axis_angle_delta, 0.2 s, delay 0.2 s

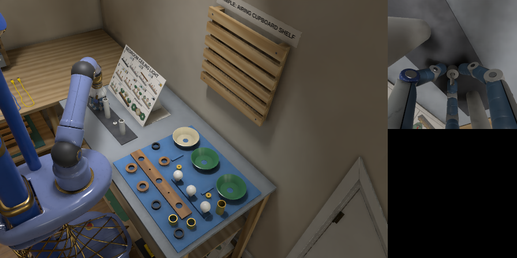R 367 457 23, 0 0 -100, -51 86 0, 23, tips 0 -20 146, 17 10 146, -17 9 147. Base. Camera -52 -881 1200, 46 54 -70, 81 -58 8

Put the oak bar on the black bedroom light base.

position: 0.0 0.0 2.6; gripper: 2.5; thumb: 0.0 -0.1 0.0; index: 0.0 0.0 0.0; middle: -0.1 0.0 0.0
